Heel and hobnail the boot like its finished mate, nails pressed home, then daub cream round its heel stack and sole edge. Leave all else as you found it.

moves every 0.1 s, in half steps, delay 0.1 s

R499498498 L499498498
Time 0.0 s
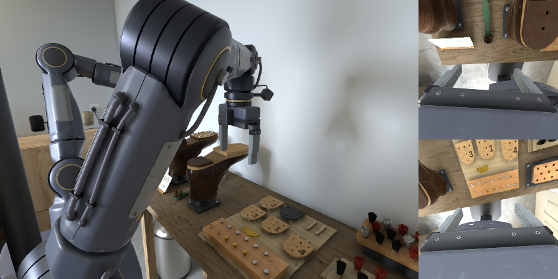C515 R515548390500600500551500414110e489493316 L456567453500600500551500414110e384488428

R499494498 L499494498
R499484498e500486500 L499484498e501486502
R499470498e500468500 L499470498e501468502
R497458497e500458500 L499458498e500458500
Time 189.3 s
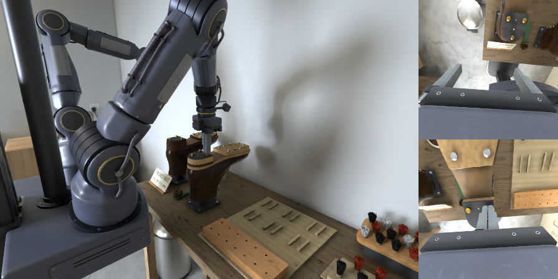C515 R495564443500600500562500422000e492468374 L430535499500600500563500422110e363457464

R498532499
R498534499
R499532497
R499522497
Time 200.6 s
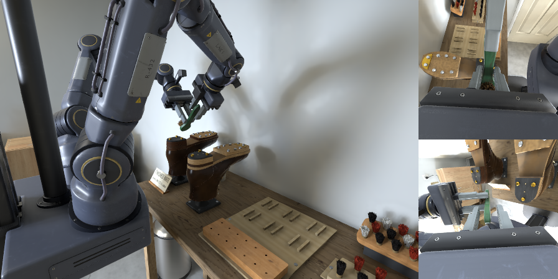C515 R483531448456571555544571445036e480462348 L479537453544571445422500437024e379470494

R484522516
R490510508
R497502501
hold
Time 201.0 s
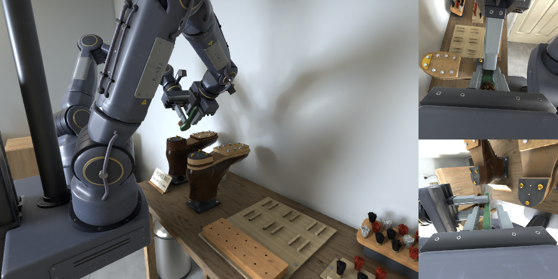C515 R481534451456571555544571445036e483463349 L479537453544570445422500437024e379470494

R499498497500500500464
hold
hold
hold
hold
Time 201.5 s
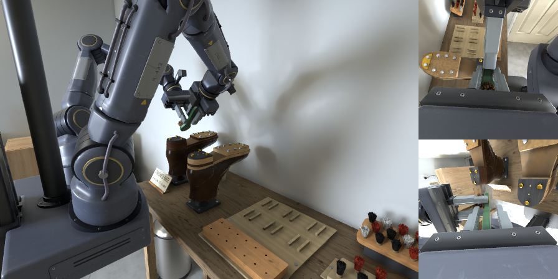C515 R481534450456571555544571445021e483463349 L479537453544570445422500437024e379470494

hold
hold
hold
L498498499500500500519
hold
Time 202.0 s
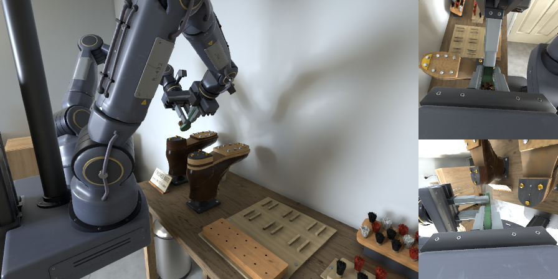C515 R481534450456571555544571445010e483463349 L479537452544571445422500438024e380471494

hold
hold
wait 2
L495494501
L490486508
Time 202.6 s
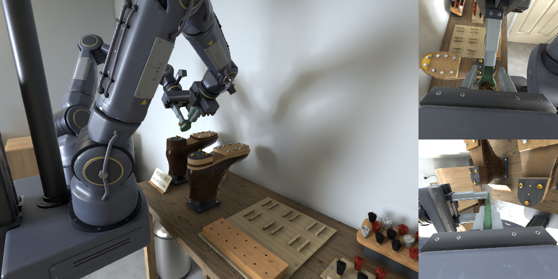C515 R481534450456571555544571444010e483463349 L479537453544571445422500438043e379470494

L483474517
L475462527
L466456540
L456454553
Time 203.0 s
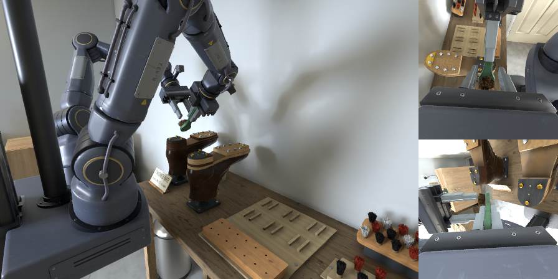C515 R481534450456571555544571445010e483463349 L475530458544571445422500438043e372468490

R500506504498498496500 L447462561
R503516514495494490500 L444480567e461494476
R510532527488488481500 L441492572e466496482
R516548540483484471500 L439496575e474496482
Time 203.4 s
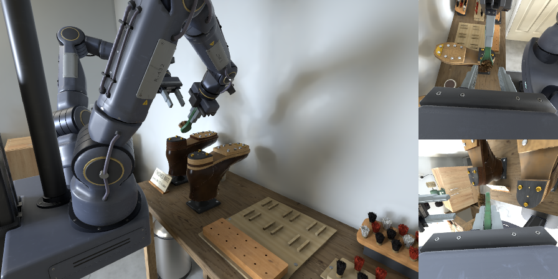C515 R481537452458575551549566444010e486464354 L464524472544570445422500437043e363465483

R521562550477478461500 L437496574e479496485
R527572560477474453500 L439496571
R530574567478474447500 L444496567
R532574568483474443500e496524616 L453498556
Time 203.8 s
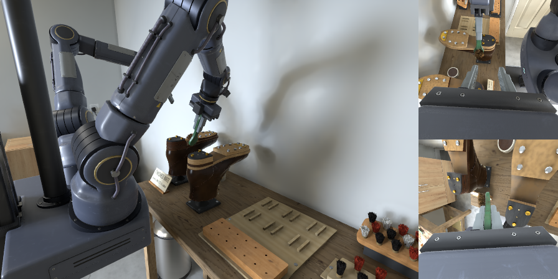C515 R487551465476592531576537446010e492469378 L450523489545570445422500437043e359464480

R532572568488472442500 L461498542
R534572572491472441500 L471498529
R534568572495472443500 L484498516
R536568573499472443500
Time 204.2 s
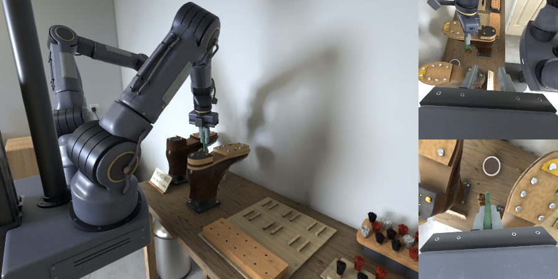C515 R494568481513597520593496462010e486475402 L443523498544570445422500438043e358465481

R534564572503472444500
R529554564507476450500
R521544550508480460500
R512532531507488476500
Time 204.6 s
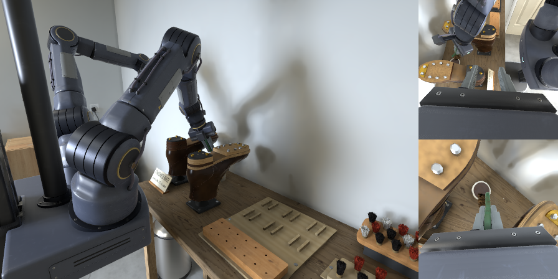C515 R500580495542587526590463478010e476481417 L442523498544570445422500438043e358465481

R506520513504494489500
hold
hold
R500498496
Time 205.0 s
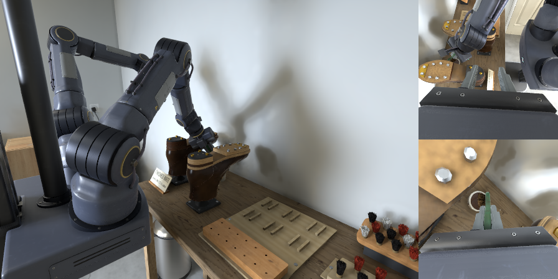C515 R502585500550581531587453483010e471484423 L443523498544571445422500438043e358465481

hold
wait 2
R503498495 L500498496
hold
hold
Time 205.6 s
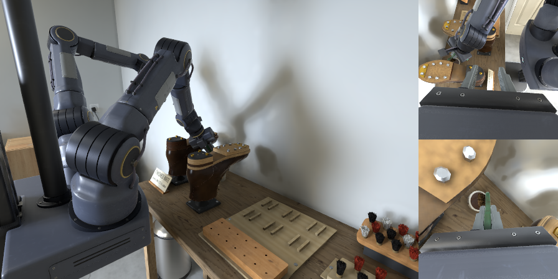C515 R502585499550581531587453483010e471484423 L443523498544570445422500438043e358465481

hold
R500510496
R501522494
R502530492
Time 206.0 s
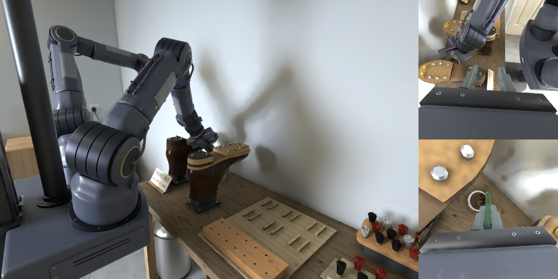C515 R503586499550581531587454483010e471485423 L443523498544570445422500438043e358465481

R501532494
R500528496
R501518498
R499508497
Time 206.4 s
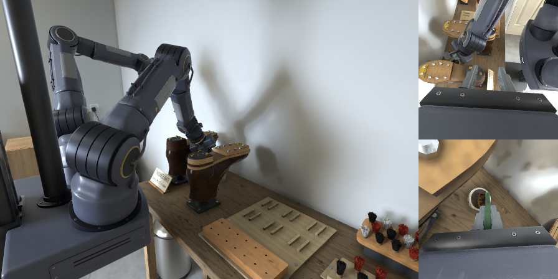C515 R503593498550581531587453483011e470488427 L443523498544570445422500438043e358465481

hold
L501498498
hold
R499502497
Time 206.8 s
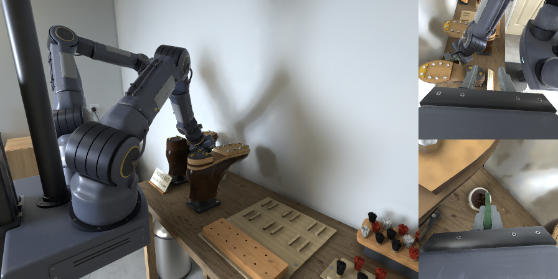C515 R503593498550581532586453482010e470488427 L443523498544570445422500438043e358465481

R499490497
R499472497
R501444498
R500422496 L499498495
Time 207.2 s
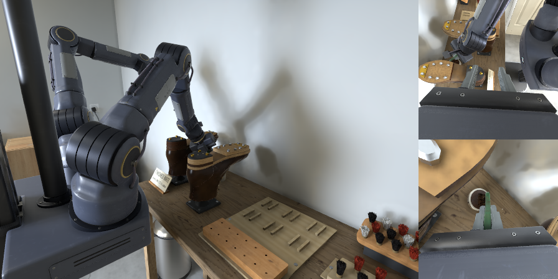C515 R503587499550581531587453483010e471485424 L443523498544570444422500438043e358465481

R500406496
R499398497e513462454
R498394496
R496392491
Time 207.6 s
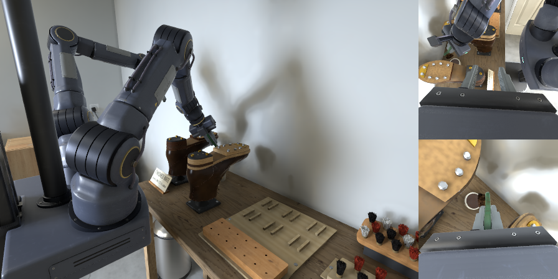C515 R503568498550581531587454483010e472478416 L443523498544570445422500438043e358465481

R488400477500502500500
R480408467500508500500
R480438463497528505500
R482466464494552510500
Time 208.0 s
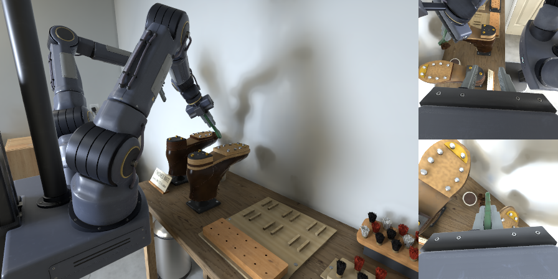C515 R500546492551582526585455474010e470468405 L443523498544570445422500438043e358465481

R484482465495562513500
R483484462496564514500
R481484458499564513500
R476486458499564513500
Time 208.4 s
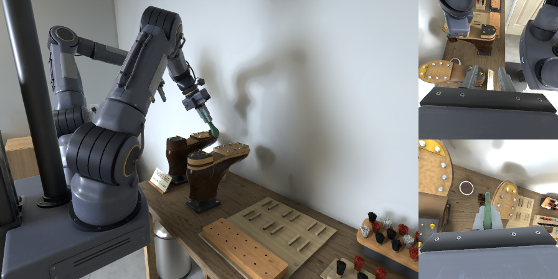C515 R496543486549587502572461442010e467469408 L443523498544570444422500438043e358465481

R473490456501564514500
R470492456503562514500
R471492455506562513500
R469494454507562511500
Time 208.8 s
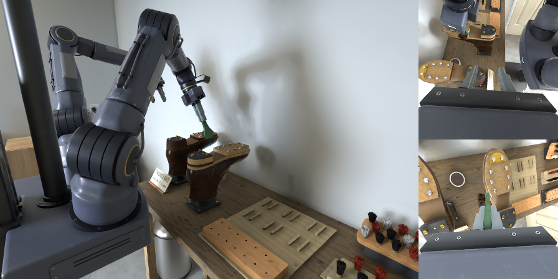C515 R490541477536592483540468414010e465470410 L443523498544570445422500438043e358465481

R469496454507562511500e509490482
R468496455510564511500e510488476
R469496458511564509500
R469494458512562507500
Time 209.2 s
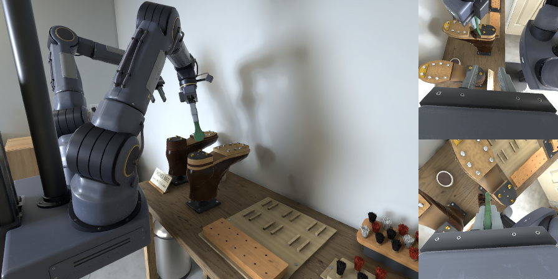C515 R483540466515596476491477403010e466466404 L443523498544570444422500438043e358465481

R468494460512562507500
R468494460513564505500
R471494459515564502500
R473496460516564500500
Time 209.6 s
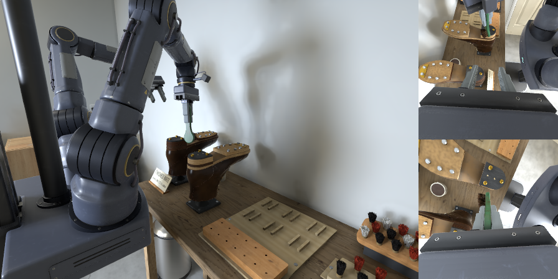C515 R477540459503598481452484414010e465462397 L443523498544570444422500438043e358465481

R472498465514562499500
R476500467513562498500
R481504470512564496500
R483510474513562494500
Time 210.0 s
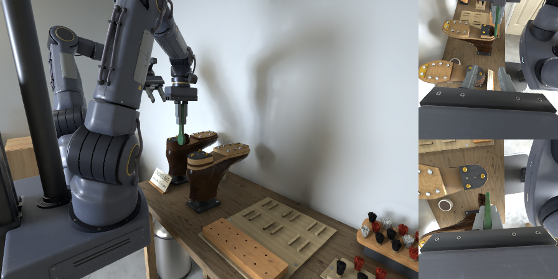C515 R471540452497600492417493444010e462457384 L443523498544570444422500438043e358465481

R481522470510554495500
R481536470508542495500
R485556475505526496500
R490568482
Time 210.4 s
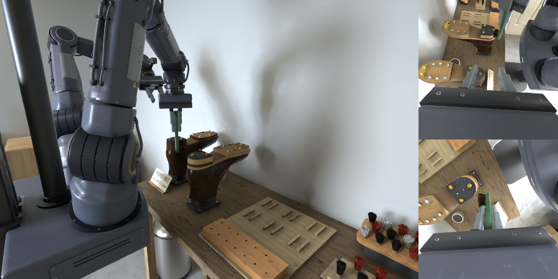C515 R467546446500600500402500478010e459454376 L443523498544570444422500438043e358465481

R497558489
R499538495
R499516497
R499504497
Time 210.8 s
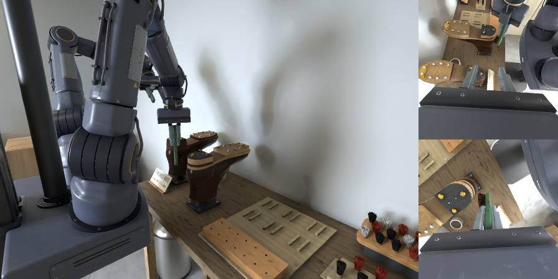C515 R466558444500600500402500480010e458455380 L443523498544570445422500438043e358466481

hold
hold
R510498495
R520496491
R520496486
